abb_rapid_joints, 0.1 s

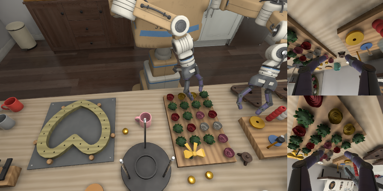R joints 117 2 -116 90 -46 -3 57, 508 9 123, 45 30 -84, -56 83 0, 55, tips 0 -39 146, 0 32 147. L joints 98 25 -88 58 -61 2 0, 632 196 123, 46 -32 -83, 57 82 0, 50, tips 0 35 147, 0 -32 147. Torso joints 405. Base. Camera 888 -304 655, -61 11 -79, 18 98 -1
T_ROB_R: MoveAbsJ [117.5,1.6,-115.7,89.7,-46.4,-3.0,57.4], vmax, fine, tool0;
T_ROB_R: g_MoveTo 54.9;
T_ROB_R: Set_thumb [0.0,-39.2,145.9];
T_ROB_R: Set_index [0.0,32.4,146.6];
T_ROB_L: MoveAbsJ [97.6,24.5,-88.3,58.3,-61.5,1.7,0.0], vmax, fine, tool0;
T_ROB_L: g_MoveTo 50.2;
T_ROB_L: Set_thumb [0.0,35.1,146.5];
T_ROB_L: Set_index [0.0,-31.6,147.0];
Set_torso [405.3];
Set_base [0.0,0.0,0.0];

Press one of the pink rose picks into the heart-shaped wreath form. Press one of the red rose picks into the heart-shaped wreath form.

T_ROB_R: MoveAbsJ [116.8,1.8,-115.9,89.7,-45.2,-4.3,56.3], vmax, fine, tool0;
T_ROB_R: g_MoveTo 47.6;
T_ROB_R: Set_thumb [0.0,-33.7,146.0];
T_ROB_R: Set_index [0.0,31.6,146.7];
T_ROB_L: MoveAbsJ [97.4,24.7,-88.1,58.3,-61.1,1.5,0.2], vmax, fine, tool0;
T_ROB_L: g_MoveTo 46.7;
T_ROB_L: Set_thumb [0.0,32.5,146.0];
T_ROB_L: Set_index [0.0,-31.4,146.8];
